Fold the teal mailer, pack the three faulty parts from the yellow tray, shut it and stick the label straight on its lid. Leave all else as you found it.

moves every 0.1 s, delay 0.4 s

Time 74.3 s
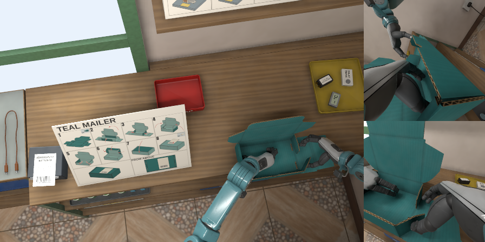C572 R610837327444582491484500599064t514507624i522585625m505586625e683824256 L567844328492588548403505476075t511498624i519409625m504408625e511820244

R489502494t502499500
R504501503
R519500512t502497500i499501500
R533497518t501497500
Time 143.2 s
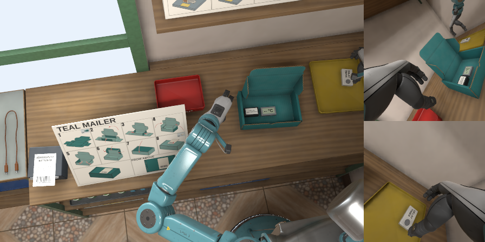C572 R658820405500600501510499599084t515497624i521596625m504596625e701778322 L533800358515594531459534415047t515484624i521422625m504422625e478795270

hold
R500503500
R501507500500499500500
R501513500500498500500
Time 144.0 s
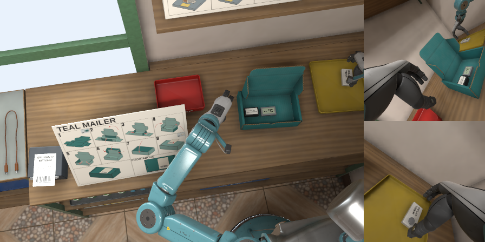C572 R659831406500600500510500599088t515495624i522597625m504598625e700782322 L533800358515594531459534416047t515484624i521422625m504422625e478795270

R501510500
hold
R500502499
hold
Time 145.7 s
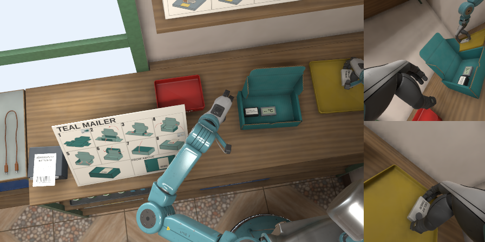C572 R660842406500600500506500600069t515507625i521589626m504592625e700785321 L533800358515594531459534416047t515484624i521422625m504422625e478795270

Rt501520498i499485500m500494500
hold
Rt501522497i500483499m500492499
hold
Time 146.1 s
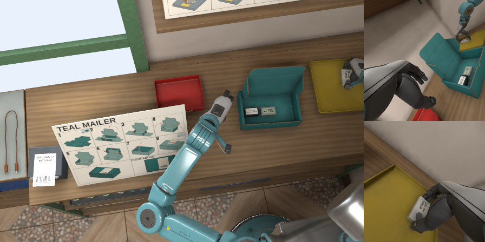C572 R660842406500600500506500600066t515509625i521589625m504590625e700785321 L533800358515594531459534416047t515484624i521422625m504422625e478795270

hold
R500497500
R500492500
R500483500
R500475500
R500473501
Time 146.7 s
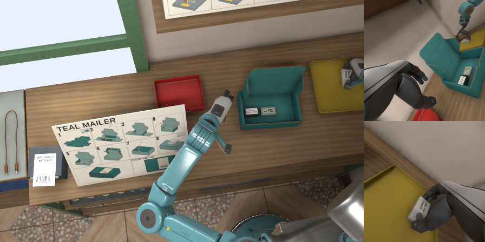C572 R660842406500600500506500600065t515509625i521588625m504589625e700785321 L533800358515594531459534416047t515484624i521422625m504422625e478795270

R500479500
R500488500
R500495500
hold
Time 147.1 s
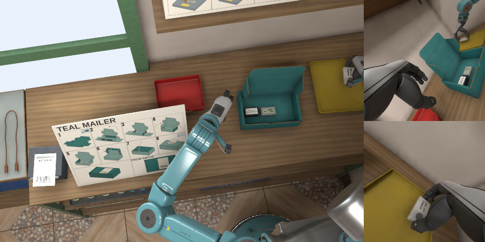C572 R660837406500600500506500600065t515509625i521588625m504589625e701783321 L533800358515594531459534416047t515484624i521422625m504422625e478795270

Rt503523497
hold
R500494500
R500482500500499500500
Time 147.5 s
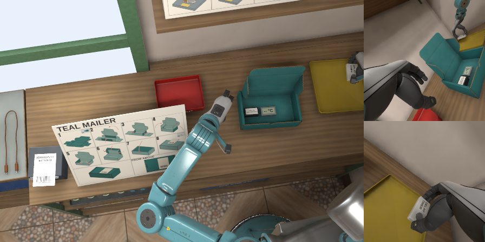C572 R660829406500600500506500600065t515509625i521588625m504589625e701780321 L533800358515594531459534416047t515484624i521422625m504422625e478795270

R496475495502499500500
R487475485504498500500
R477482474506498500500
R470491465508498500500e512499491
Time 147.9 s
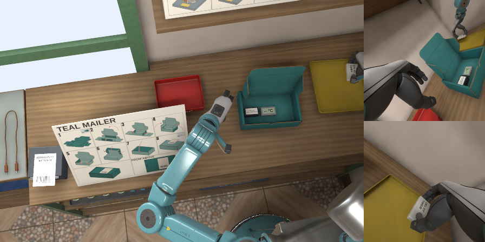C572 R660829406500600500506500600065t516509624i521588625m504589625e701780321 L533800358515594531459534416047t515484624i521422625m504422625e478795270

R466499460509498500500e510502492
R465500458510497500500
R464501458510497500500
R464500458509497500500
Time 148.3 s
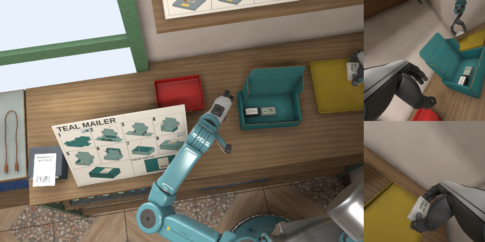C572 R655819400500600505504495600065t516509624i521588625m504589625e704778319 L533800358515594531459534416047t515484624i521422625m504422625e478795270

R463500458509498500500t501522497
R463501459510498500500
R463501461509497500500e476513512
R462501465508497500500e469513515
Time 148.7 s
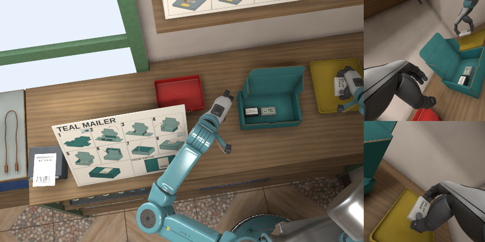C572 R640818384500598521500479598065t516509624i521588625m504589625e707780317 L533800358515594531459534416047t515484624i521422625m504422625e478795270

R458501474506498500500e459514517
R453503484503499500500e451513518
R451504495e450508516
R453505504498499499500
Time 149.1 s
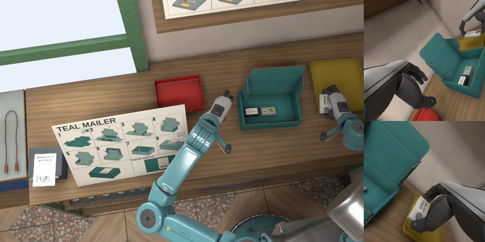C572 R625818367498594534497466594065t516509624i521588625m504588625e700786321 L533800358515594531459534415047t515484624i521422625m504422625e478795270

R463510516493499499500
R479518529486499499500
R492526531482499499500
R498534523482500500500
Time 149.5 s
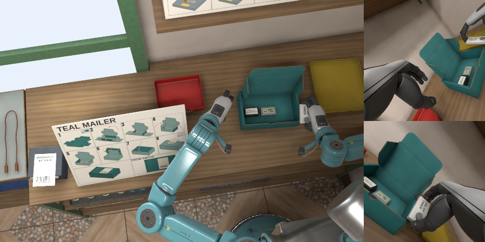C572 R605819360498592540495460592065t516509624i521588625m504588625e680791328 L533800358515594531459534415047t515484624i521422625m504422625e478795270

R499536513483500500500e497506498
R500533507484500500500e496504499
R501524504488500500500t500522498m500494500
R501515502
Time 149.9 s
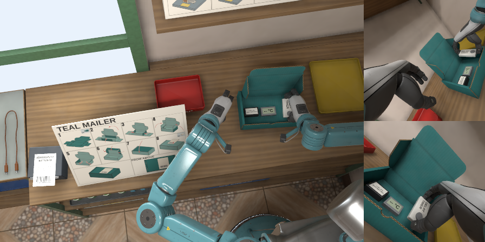C572 R595826369500597523494477597065t516509624i521588625m504588625e670792330 L533800358515594531459534415047t515484624i521422625m504422625e478795270

R500507501t500511500i500492500m500497500
R500503500t501500500i500501500m500500499
R501501500500500500500t501499500m500501500
Rt501499500i500502500m500502500
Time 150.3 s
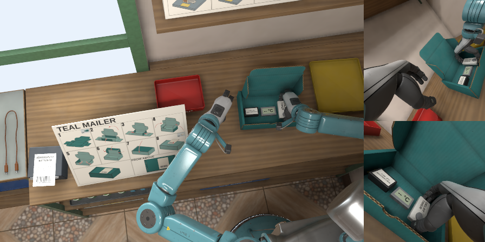C572 R594840372500600501494499600065t515509624i521588625m504588625e668794329 L533800358515594531459534415047t515484624i521422625m504422625e478795270

Rt500499500i500502500m500502500
Rt500499500i500502500m500502500
Rt500494500i500505500m500504500
Rt500495500i500503500m500502500
